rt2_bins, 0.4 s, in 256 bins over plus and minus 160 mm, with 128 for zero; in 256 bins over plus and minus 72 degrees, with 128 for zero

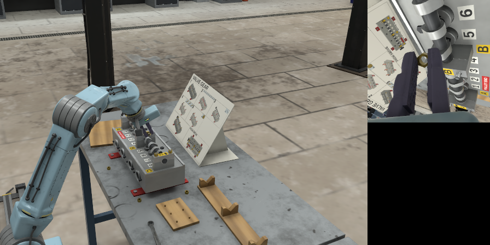R 552 291 214, 43 7 -90, -90 13 -42, 12. Base. Camera 83 -1005 922, 39 81 -43, 90 -43 1

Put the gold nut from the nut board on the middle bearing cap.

0 125 160 127 84 134 188 255 128 128 128
